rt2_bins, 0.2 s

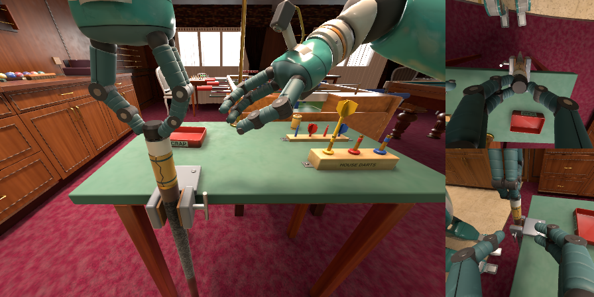R 418 -67 158, -10 81 -57, 99 13 0, 49, tips 0 -34 145, 12 32 147, -12 32 147. L 394 52 162, 1 -1 -100, 14 99 -1, 19, tips 0 20 144, 12 -18 146, -12 -16 145. Base. Head -8 30. Camera 196 -12 231, 86 -12 -49, -14 -99 0

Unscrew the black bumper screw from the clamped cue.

0 128 128 128 128 128 128 154 128 128 128 128 128 128 128 128 128 128 128 128 128 128 119 210 128 133 130 128 123 129 128 124 129 128 128 128 128 128
